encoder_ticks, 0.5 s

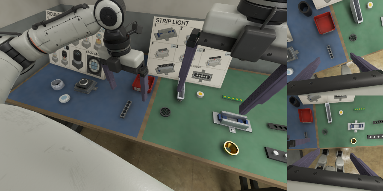R joints 110 15 -80 97 -68 102 -94, 372 -14 276, 0 0 -100, 0 -100 0, 128. L joints 72 56 -59 120 90 -106 61, 390 235 146, 2 -5 -100, 0 -100 5, 128. Torso joints 332. Base. Head 28 50. Camera 138 36 496, 57 30 -77, 47 -88 0
3301,2221,1139,3156,1271,3210,982,128,2866,2684,1379,3414,3070,845,2746,128,332,0,0,2048,2366,2617

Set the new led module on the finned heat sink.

3302,2221,1140,3155,1273,3211,981,128,2919,2653,1330,3423,3059,842,2762,128,331,0,0,2048,2365,2617
